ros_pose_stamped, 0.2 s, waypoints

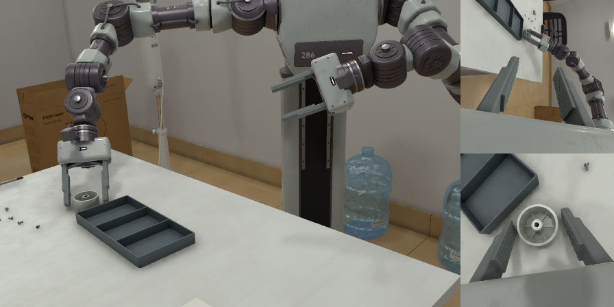R 492 -590 16, 65 9 -75, 13 -99 0, 70. L 507 -174 217, 1 -95 -30, -51 -26 82, 54. Camera 1524 -270 488, -94 0 -34, 1 100 -4
right_pose: {position: {x: 0.4924, y: -0.5900, z: 0.0158}, orientation: {x: -0.934, y: -0.063, z: -0.351, w: 0.024}}
right_gripper: {position: 0.0700}
left_pose: {position: {x: 0.5071, y: -0.1740, z: 0.2168}, orientation: {x: 0.779, y: -0.209, z: 0.159, w: 0.570}}
left_gripper: {position: 0.0536}

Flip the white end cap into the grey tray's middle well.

right_pose: {position: {x: 0.4926, y: -0.5898, z: 0.0161}, orientation: {x: -0.932, y: -0.062, z: -0.355, w: 0.025}}
right_gripper: {position: 0.0460}
left_pose: {position: {x: 0.5069, y: -0.1737, z: 0.2164}, orientation: {x: 0.779, y: -0.208, z: 0.159, w: 0.570}}
